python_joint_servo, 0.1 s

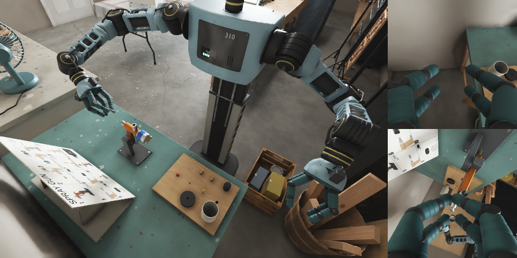R joints 56 75 -67 88 -43 68 -26, 477 -281 1053, 10 80 -59, -90 -18 -39, 0, tips 19 -7 130, 19 6 130, -19 11 131, -19 -11 131. L joints -36 51 46 127 -115 66 -88, 442 439 1092, 70 -6 -71, -9 -100 0, 39, tips 19 28 131, 19 -27 131, -19 -27 131, -19 27 131. Torso joints 801. Base. Camera 732 281 1559, -56 -34 -75, -56 83 4
right.servo_j([0.975, 1.301, -1.172, 1.534, -0.757, 1.194, -0.456])
right.gripper.move(0.000)
right.move_thumb(0.019, -0.007, 0.130)
right.move_index(0.019, 0.006, 0.130)
right.move_middle(-0.019, 0.011, 0.131)
right.move_ring(-0.019, -0.011, 0.131)
left.servo_j([-0.623, 0.896, 0.805, 2.224, -2.008, 1.144, -1.532])
left.gripper.move(0.039)
left.move_thumb(0.019, 0.028, 0.131)
left.move_index(0.019, -0.027, 0.131)
left.move_middle(-0.019, -0.027, 0.131)
left.move_ring(-0.019, 0.027, 0.131)
torso.move(0.801)
base.move(0.000, 0.000, 0.000)

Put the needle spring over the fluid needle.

right.servo_j([0.873, 1.301, -1.218, 1.437, -0.670, 1.177, -0.396])
right.move_thumb(0.019, -0.005, 0.129)
right.move_index(0.019, 0.003, 0.129)
right.move_middle(-0.019, 0.003, 0.129)
right.move_ring(-0.019, -0.004, 0.129)
left.servo_j([-0.623, 0.896, 0.805, 2.224, -2.010, 1.143, -1.532])
left.move_index(0.019, -0.028, 0.131)
